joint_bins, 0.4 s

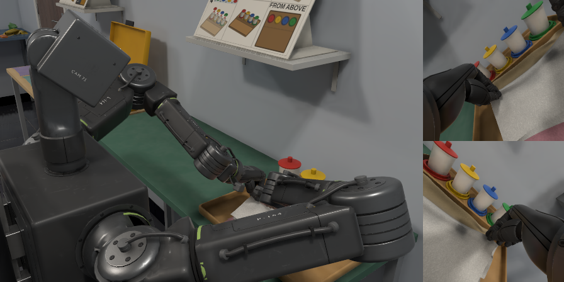R joints 109 35 -122 117 37 -64 102, 562 -104 76, 26 0 -96, 96 1 26, 0, tips 11 38 105, 17 41 105, 3 43 107, -11 38 102, -23 40 92. L joints 109 30 -122 119 38 -69 108, 541 74 68, 26 0 -97, -97 0 -26, 0, tips 10 -38 104, 17 -38 104, 2 -43 107, -11 -38 102, -24 -40 92. Torso joints 608. Base. Camera -92 -607 645, 53 74 -41, 81 -58 0

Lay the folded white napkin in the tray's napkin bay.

123 125 127 121 124 132 129 0 128 128 128 128 128 128 128 128 128 128 128 128 128 128 128 124 127 127 123 125 131 127 0 128 128 128 128 128 128 128 128 128 128 128 128 128 128 128 128 128 128 128
